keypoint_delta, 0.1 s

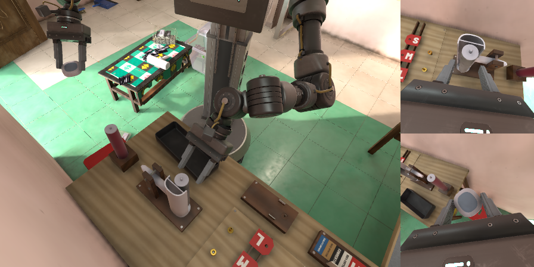R -392 460 590, -6 74 -67, -100 0 9, 61. L -11 553 278, -47 71 -52, -74 0 67, 56. Base. Camera 736, 2 81 59, 100 -2 0

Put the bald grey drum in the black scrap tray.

R500500500489500500510500498 L487520484499500500499500500
